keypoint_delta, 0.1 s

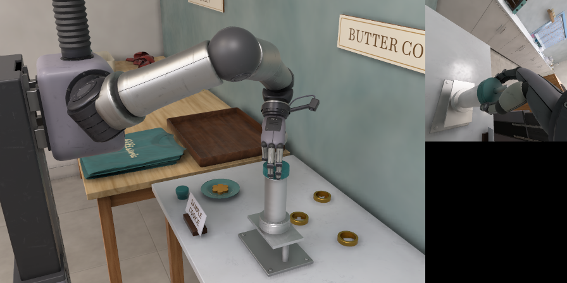R 131 461 887, 0 100 0, -26 0 -96, 52, tips 11 8 104, 21 72 105, 5 72 105, -9 35 47. Base. Camera 1488, -1 40 91, 100 3 0

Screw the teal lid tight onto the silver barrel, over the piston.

R501501500525499467475499533t504529494i498485498m500484496r500500501 B500500500
